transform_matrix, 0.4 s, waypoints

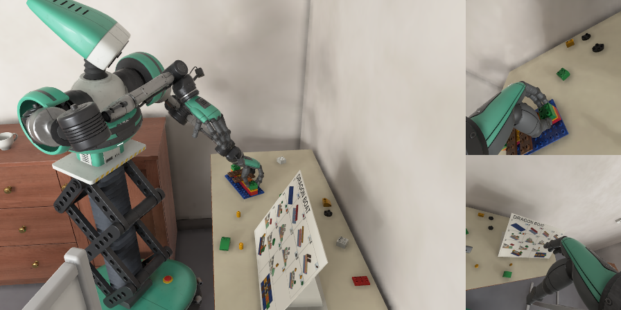R 428 40 1136, 0 -1 -100, 100 0 0, 96, tips 15 -12 123, 21 106 124, 4 106 125, -13 107 122, -28 104 102. L 412 356 777, 3 1 -100, -58 -81 -3, 25, tips 15 -26 124, 24 -67 125, 6 -67 125, -10 -43 56, -22 -42 51. Base. Camera 1018 -863 1700, -43 75 -50, 87 49 -2
right matrix: -0.001 1.000 -0.002 0.428 1.000 0.001 -0.007 0.040 -0.007 -0.002 -1.000 1.136; gripper: 0.096; thumb: 0.015 -0.012 0.123; index: 0.021 0.106 0.124; middle: 0.004 0.106 0.125; ring: -0.013 0.107 0.122; little: -0.028 0.104 0.102
left matrix: 0.813 -0.582 0.033 0.412 -0.582 -0.813 0.012 0.356 0.019 -0.029 -0.999 0.777; gripper: 0.025; thumb: 0.015 -0.026 0.124; index: 0.024 -0.067 0.125; middle: 0.006 -0.067 0.125; ring: -0.010 -0.043 0.056; little: -0.022 -0.042 0.051
base: 0.000 0.000 0.000

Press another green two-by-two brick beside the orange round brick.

left matrix: 0.818 -0.575 0.032 0.411 -0.575 -0.818 0.012 0.358 0.020 -0.028 -0.999 0.775; gripper: 0.010; thumb: 0.018 -0.060 0.110; index: 0.022 -0.050 0.120; middle: 0.005 -0.050 0.118; little: -0.021 -0.041 0.051
